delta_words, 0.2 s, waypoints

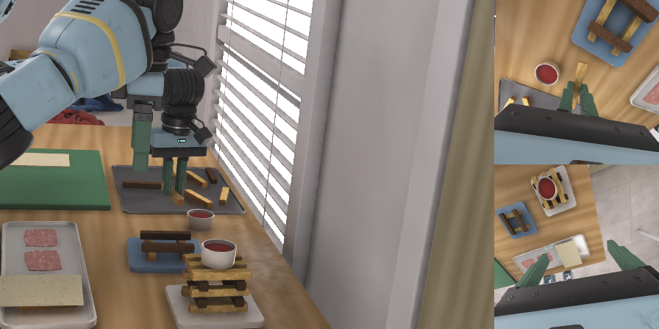R -124 312 1089, 0 100 0, 15 0 -99, 110. L -98 498 1490, -1 100 0, -90 0 -43, 14. Base. Camera 589, 3 28 96, 100 -10 0

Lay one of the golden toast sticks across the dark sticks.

R up 1 tipaway 0 L right 16 up 7 near 59 cw 8 close 2 B500500500
